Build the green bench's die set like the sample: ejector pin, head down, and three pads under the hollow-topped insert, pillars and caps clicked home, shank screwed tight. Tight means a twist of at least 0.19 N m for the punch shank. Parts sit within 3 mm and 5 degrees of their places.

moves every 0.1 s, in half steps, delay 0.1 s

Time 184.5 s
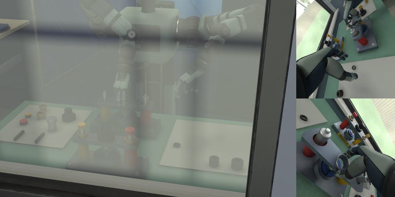C524 R476680640498600499475499403048t513507604i521568605m505568605r492536547e442585686 L538668626500600500592500539056t512495605i520427605m505427605r491466555e609603681

hold
R497504504t501517498i499492499m499491498
R497502504t500500501i500500501m500499500
Rt500499500i500501500m500501500
R499500504i500501500m500501500
R499496504m500501500
R499492504t500500499i500501500m500501500
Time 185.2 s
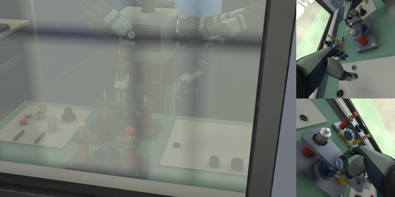C524 R475680640499600499475499403053t513505604i521570605m505570605r492536547e442585686 L538668626500600500592500539056t512495605i520427605m505427605r491466555e609603681

R499482504t500496500i500505500m500505500
R497468504t500493500i500509500m500508500r500499504
R493448505498502500500i499509500m500508500r500498505
R482436510t500498500i499504500m500504500r500498506
R457436520500504500500i499500500r500499505
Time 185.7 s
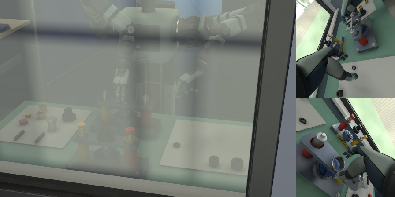C524 R475674640499600499475499403066t513499604i521578606m505578606r492534550e440581690 L538668626500600500592500538056t512495605i520427605m505427605r491466555e609603681

R430446534502508500500t500501500
R411468544500510500500t500501500
R402490546500510500500
R402504546500510500500e417508543
R405512545500510500500
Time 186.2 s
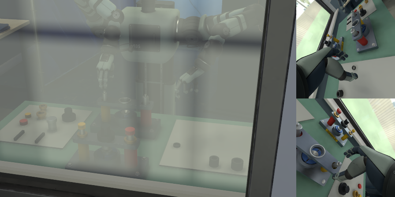C524 R454663650499600499467499406066t513500604i520579606m505579606r492533555e419574705 L538668627500600500592500538056t512495605i520427605m505427605r491466555e609603681

R405518545502510500500
R404522547502512500500
R404526547500512500500
R407528545500512500500
R407532545500512500500
